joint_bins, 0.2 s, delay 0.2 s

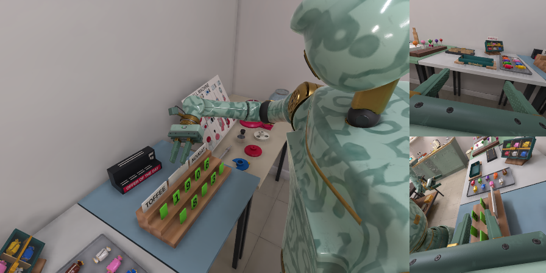R joints 26 58 -11 107 -88 85 -76, 470 -243 175, 11 88 -46, 94 -24 -23, 28. L joints -6 88 -76 121 46 103 107, 277 375 82, 97 -22 -7, -22 -97 -13, 110. Torso joints 202. Base. Camera 298 301 645, 13 -82 -56, -99 -16 0

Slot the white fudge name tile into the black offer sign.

171 124 91 128 87 158 147 56 128 128 128 128 128 128 128 255 128 128 128 128
